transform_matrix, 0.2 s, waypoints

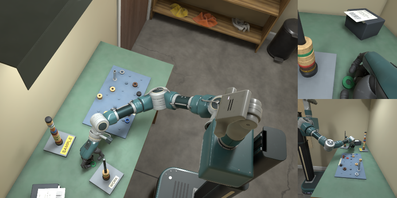R 559 80 13, -32 24 -91, 61 79 -1, 24, tips 16 20 106, 16 74 108, 7 43 74, -10 40 66, -21 39 59. Camera 335 460 1332, 3 -52 -85, -97 -22 10
matrix: -0.724 0.609 -0.325 0.559 0.559 0.793 0.242 0.080 0.405 -0.006 -0.914 0.013; gripper: 0.024; thumb: 0.016 0.020 0.106; index: 0.016 0.074 0.108; middle: 0.007 0.043 0.074; ring: -0.010 0.040 0.066; little: -0.021 0.039 0.059

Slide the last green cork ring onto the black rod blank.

matrix: -0.724 0.609 -0.324 0.562 0.559 0.793 0.242 0.081 0.405 -0.006 -0.914 0.007; little: -0.021 0.039 0.060
